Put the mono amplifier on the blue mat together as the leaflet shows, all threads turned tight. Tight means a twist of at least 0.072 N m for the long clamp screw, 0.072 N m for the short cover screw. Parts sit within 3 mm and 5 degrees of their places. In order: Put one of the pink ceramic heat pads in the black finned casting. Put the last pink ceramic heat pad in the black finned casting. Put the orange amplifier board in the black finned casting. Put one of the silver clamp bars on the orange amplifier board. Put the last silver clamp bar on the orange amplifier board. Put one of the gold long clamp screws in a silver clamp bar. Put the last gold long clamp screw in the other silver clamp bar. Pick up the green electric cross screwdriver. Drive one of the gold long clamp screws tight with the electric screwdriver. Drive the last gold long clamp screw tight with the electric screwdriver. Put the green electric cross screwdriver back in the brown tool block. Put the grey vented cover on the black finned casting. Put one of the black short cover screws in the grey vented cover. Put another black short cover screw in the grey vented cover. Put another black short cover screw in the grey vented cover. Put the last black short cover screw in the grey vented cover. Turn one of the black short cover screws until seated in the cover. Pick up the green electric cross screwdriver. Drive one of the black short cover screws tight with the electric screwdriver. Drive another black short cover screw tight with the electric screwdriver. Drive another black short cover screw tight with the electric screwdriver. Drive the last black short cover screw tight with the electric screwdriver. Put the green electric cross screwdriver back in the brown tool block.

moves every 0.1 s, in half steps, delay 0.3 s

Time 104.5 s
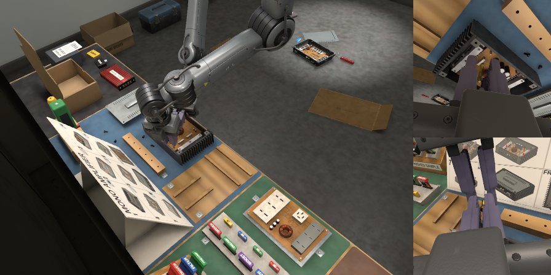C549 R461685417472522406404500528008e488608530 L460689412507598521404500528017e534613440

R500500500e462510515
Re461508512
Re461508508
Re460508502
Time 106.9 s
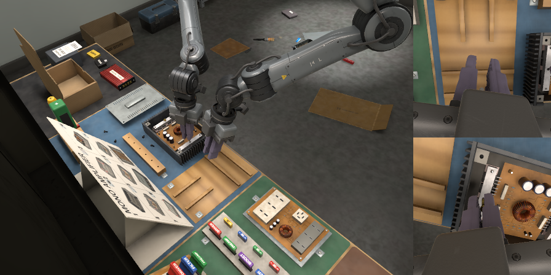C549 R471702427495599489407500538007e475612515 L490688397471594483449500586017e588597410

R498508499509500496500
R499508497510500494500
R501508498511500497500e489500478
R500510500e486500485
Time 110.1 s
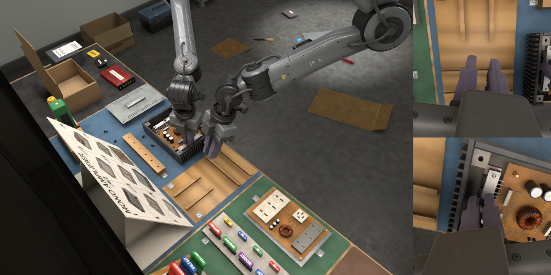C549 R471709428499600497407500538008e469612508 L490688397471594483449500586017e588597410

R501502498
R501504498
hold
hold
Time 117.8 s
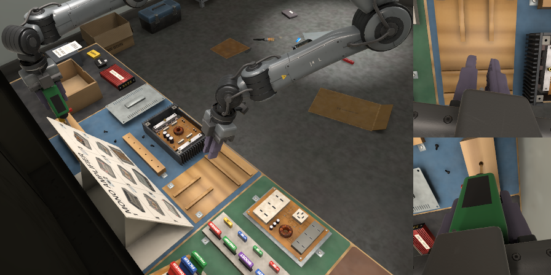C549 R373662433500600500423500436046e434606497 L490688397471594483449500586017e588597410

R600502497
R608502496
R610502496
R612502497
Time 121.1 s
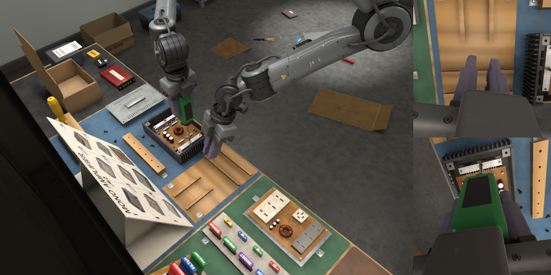C549 R471673429500600500423500436046e460613518 L490688397471594483449500586017e587597410

hold
R500516509
hold
hold
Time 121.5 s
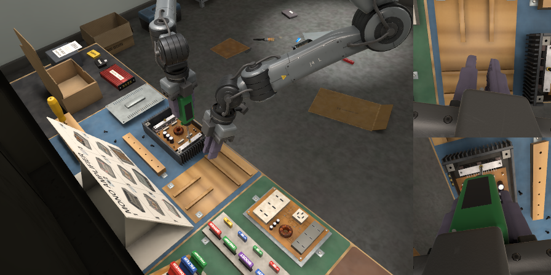C549 R471673429501600499423500436046e460613519 L490688397471594483449500586017e588597410

hold
hold
hold
hold
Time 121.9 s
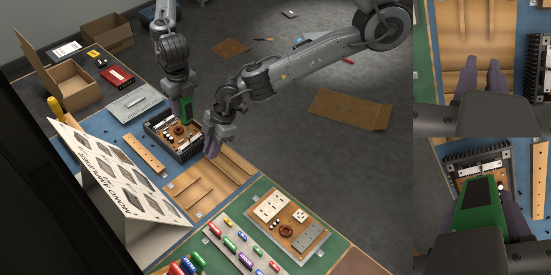C549 R471673429501600499423500436046e460613519 L490688397471594483449500586017e588597410

hold
R499514506
hold
hold
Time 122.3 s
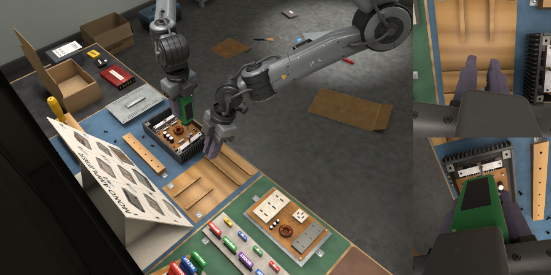C549 R471674429500600499423500436046e460613519 L490688397471594483449500586017e588597410

hold
R500514509
hold
hold
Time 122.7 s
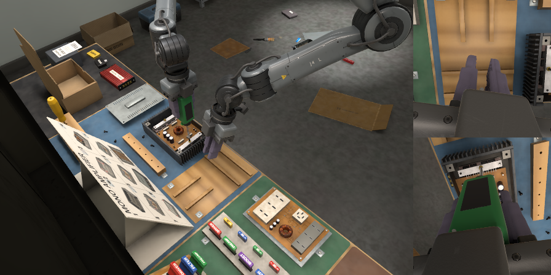C549 R471674429500600499423500436046e460613519 L490688397471594483449500586017e588597410

hold
hold
hold
hold
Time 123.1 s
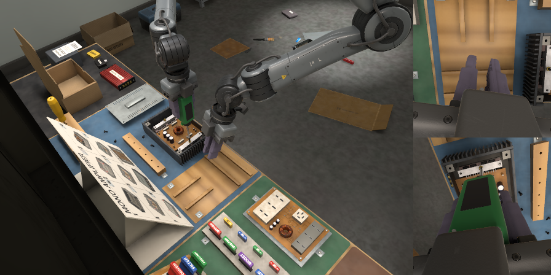C549 R471674429500600499423500436046e460613519 L490688397471594483449500586017e588597410

R500514509
hold
hold
hold
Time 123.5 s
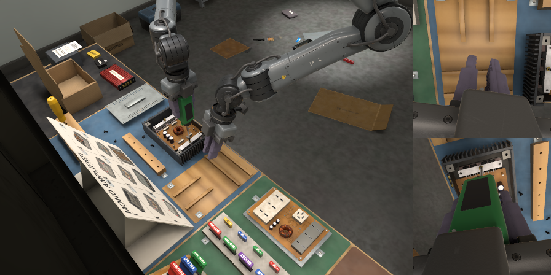C549 R471674429500600499423500436046e460613519 L490688397471594483449500586017e588597410

hold
hold
R500516509
hold
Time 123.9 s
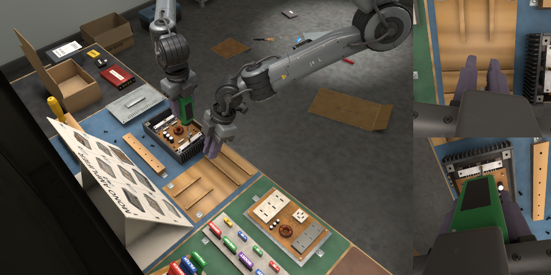C549 R471674429500600499423500436046e460613519 L490688397471594483449500586017e588597410

hold
hold
hold
hold
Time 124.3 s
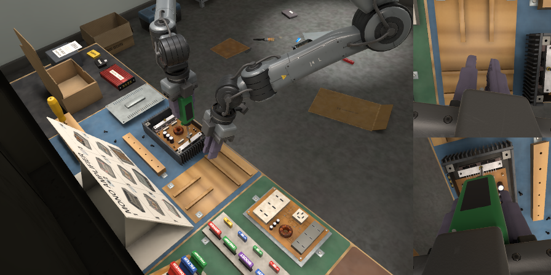C549 R471674429500600499423500436046e460613519 L490688397471594483449500586017e588597410

hold
hold
hold
hold
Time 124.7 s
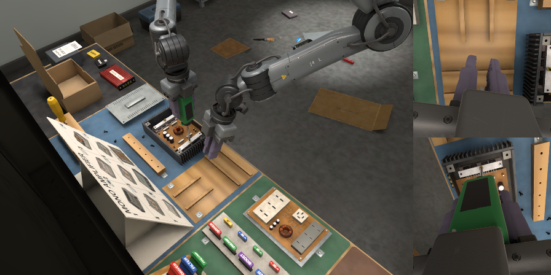C549 R471674429501600499423500436046e460613519 L490688397471594483449500586017e588597410

hold
hold
hold
hold
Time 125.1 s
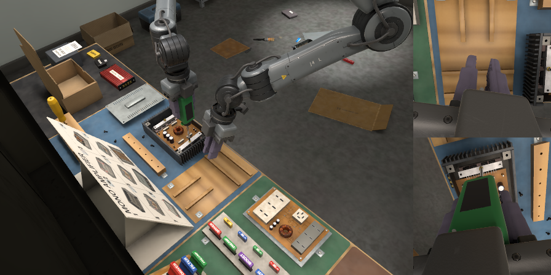C549 R471674429501600499423500436046e460613519 L490688397471594483449500586017e588597410

hold
hold
hold
hold
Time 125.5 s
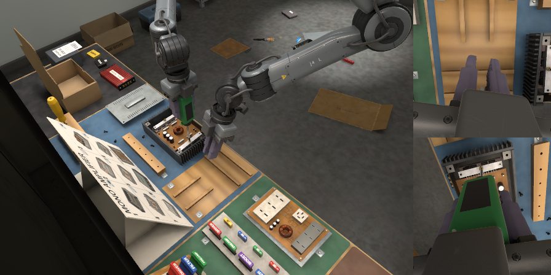C549 R471674429501600499423500436046e460613519 L490688397471594483449500586017e588597410

hold
hold
hold
hold
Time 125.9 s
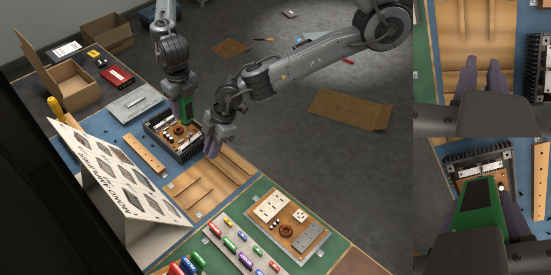C549 R471674429501600499423500436046e460613519 L490688397471594483449500586017e588597410

hold
hold
hold
hold
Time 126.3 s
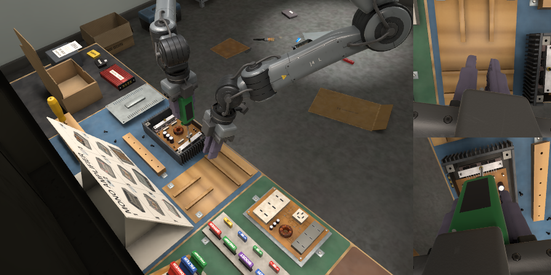C549 R471674429500600499423500436046e460613519 L490688397471594483449500586017e588597410

hold
hold
hold
hold
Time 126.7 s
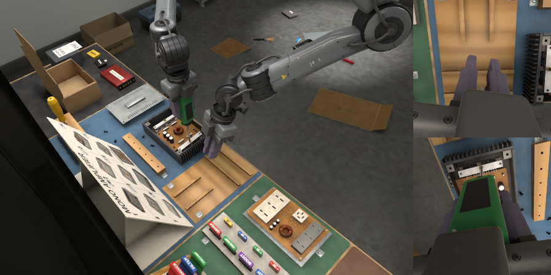C549 R471674429500600499423500436046e459613519 L490688397471594483449500586017e588597410

hold
hold
hold
hold
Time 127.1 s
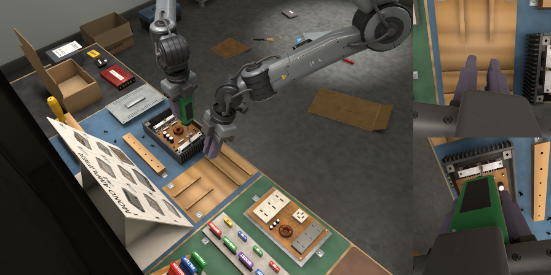C549 R471674429501600499423500436046e459613519 L490688397471594483449500586017e588597410

hold
hold
hold
hold
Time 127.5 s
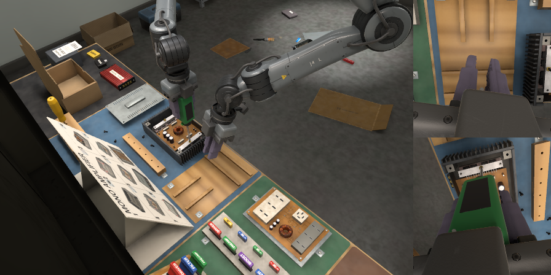C549 R471675429500600499423500436046e460613519 L490688397471594483449500586017e588597410

hold
hold
hold
hold
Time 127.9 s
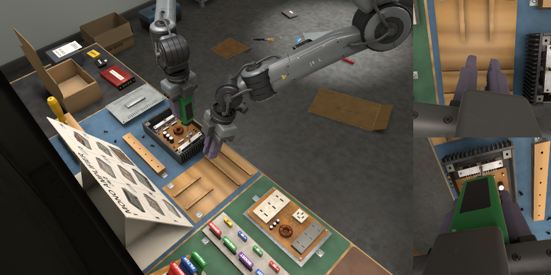C549 R471674429500600499423500436046e459613519 L490688397471594483449500586017e588597410

hold
hold
hold
hold
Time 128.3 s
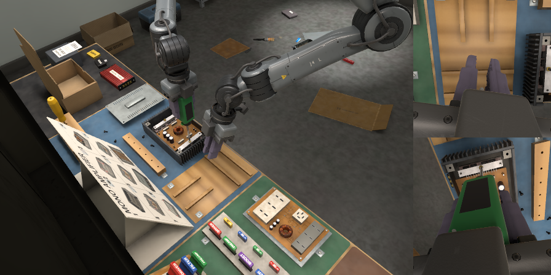C549 R471674429500600499423500436046e459613519 L490688397471594483449500586017e588597410

hold
hold
hold
hold
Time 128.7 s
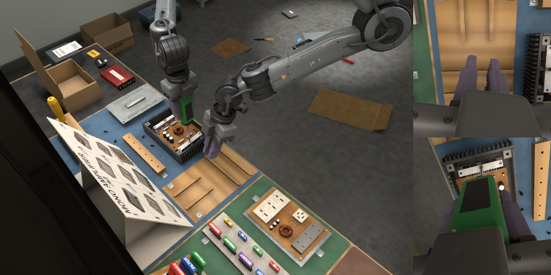C549 R471674429500600499423500436046e459613519 L490688397471594483449500586017e588597410

hold
hold
R499510506
hold
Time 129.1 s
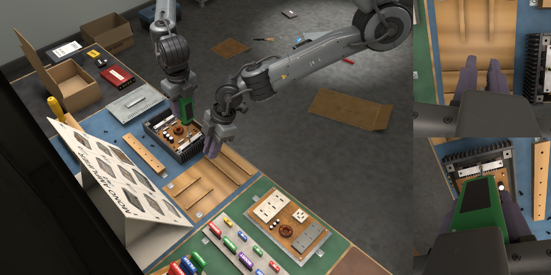C549 R471675429500600500423500436046e459613519 L490688397471594483449500586017e588597410

hold
hold
hold
hold
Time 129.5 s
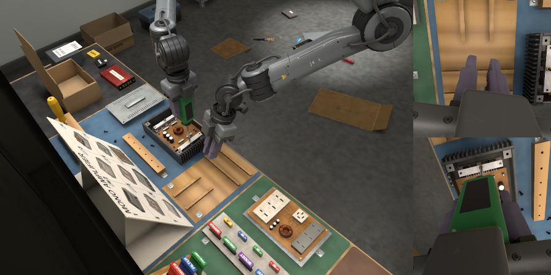C549 R471675430501600500423500436046e460613519 L490688397471594483449500586017e588597410

hold
hold
hold
hold
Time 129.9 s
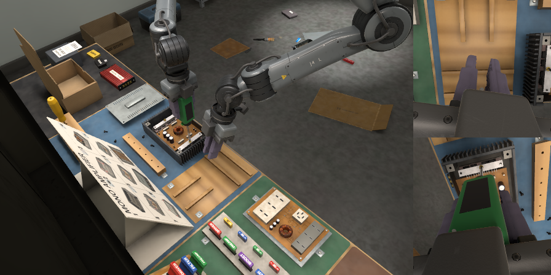C549 R471675429501600500423500436046e460613519 L490688397471594483449500586017e588597410

hold
hold
hold
hold
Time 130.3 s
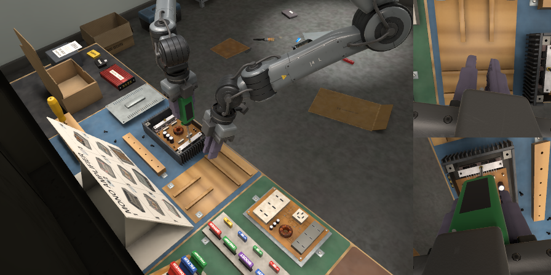C549 R471675429501600499423500436046e460613519 L490688397471594483449500586017e588597410

hold
hold
hold
hold
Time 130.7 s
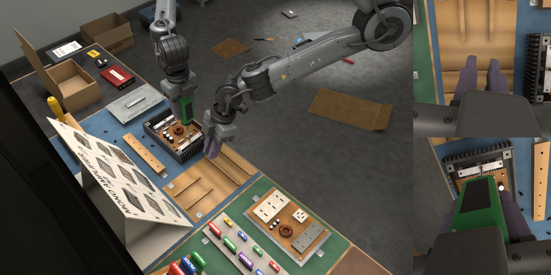C549 R471675429501600499423500436046e459613519 L490688397471594483449500586017e588597410

hold
hold
hold
hold
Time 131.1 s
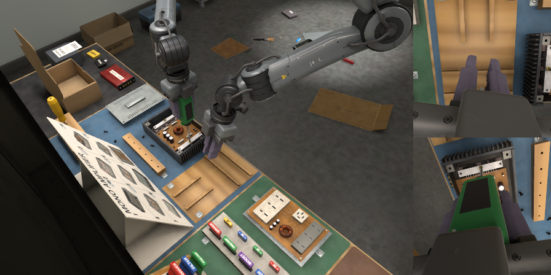C549 R471675429500600499423500436046e459613519 L490688397471594483449500586017e588597410

hold
hold
hold
hold
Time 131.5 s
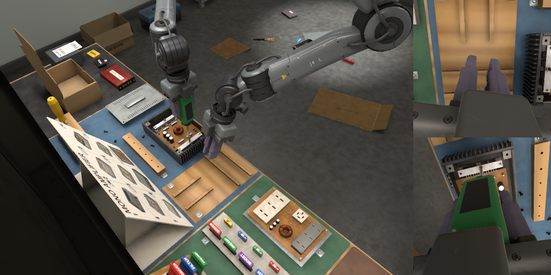C549 R471675429500600499423500436046e459613519 L490688397471594483449500586017e588597410

hold
hold
hold
hold
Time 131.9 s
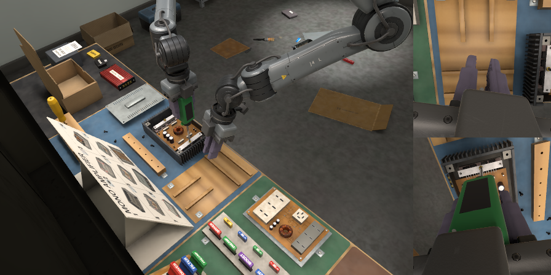C549 R471675429500600499423500436046e459613519 L490688397471594483449500586017e588597410

hold
hold
hold
hold
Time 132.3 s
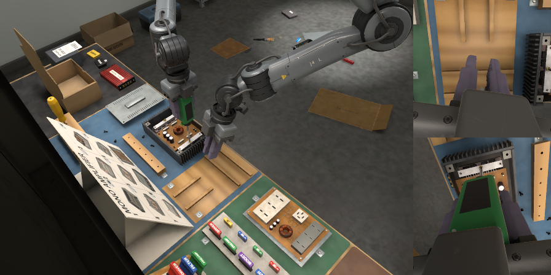C549 R471675429500600499423500436046e459613519 L490688397471594483449500586017e588597410

hold
hold
hold
hold
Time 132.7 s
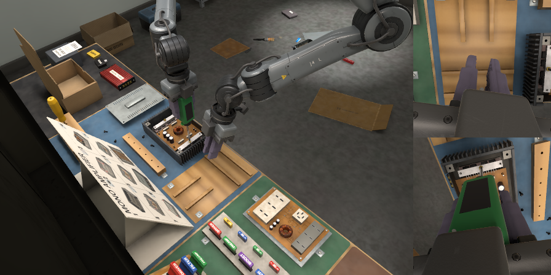C549 R471675429501600499423500436046e460613519 L490688397471594483449500586017e588597410

hold
hold
hold
hold
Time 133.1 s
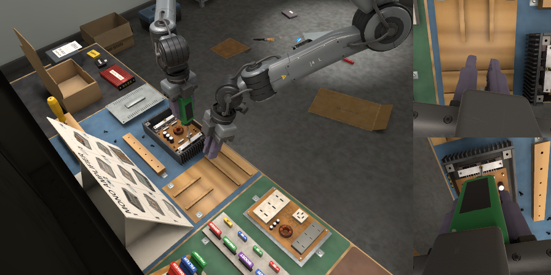C549 R471675429501600499423500436046e459613519 L490688397471594483449500586017e588597410

hold
hold
hold
hold
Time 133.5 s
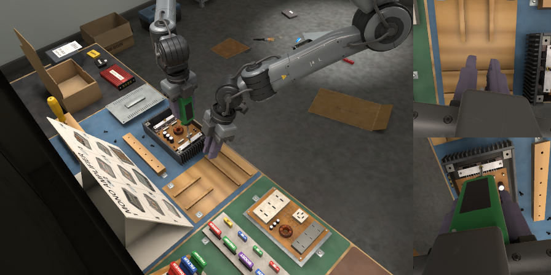C549 R471675429500600499423500436046e459613519 L490688397471594483449500586017e588597410

hold
hold
hold
hold
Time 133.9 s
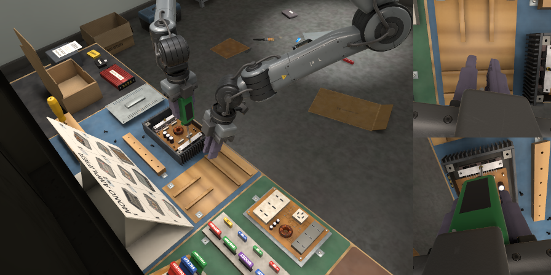C549 R471675429500600499423500436046e459613519 L490688397471594483449500586017e588597410

hold
hold
hold
hold
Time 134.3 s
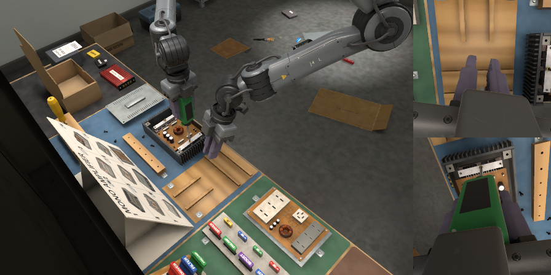C549 R471675429500600499423500436046e459613519 L490688397471594483449500586017e588597410

hold
hold
hold
hold
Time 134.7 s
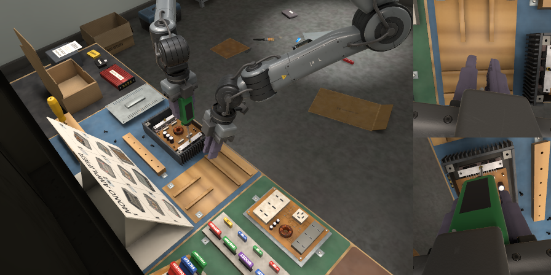C549 R471675429501600499423500436046e460613519 L490688397471594483449500586017e588597410

hold
hold
hold
hold
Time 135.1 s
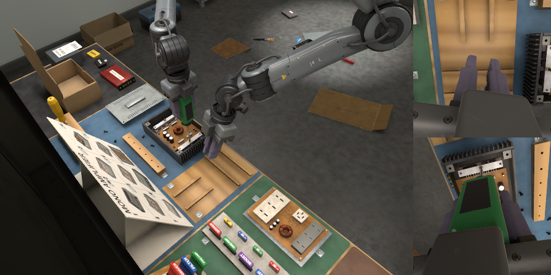C549 R471675429500600499423500436046e459613519 L490688397471594483449500586017e588597410

hold
hold
hold
hold
